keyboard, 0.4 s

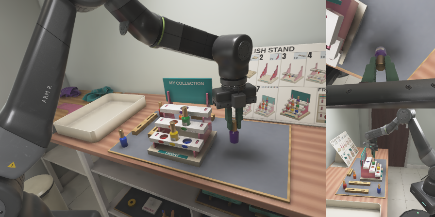R 165 325 522, 0 100 0, 100 0 7, 16. Base. Camera 436, -7 41 91, 99 16 0

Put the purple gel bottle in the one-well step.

> a9 r89 w8 q10 x15
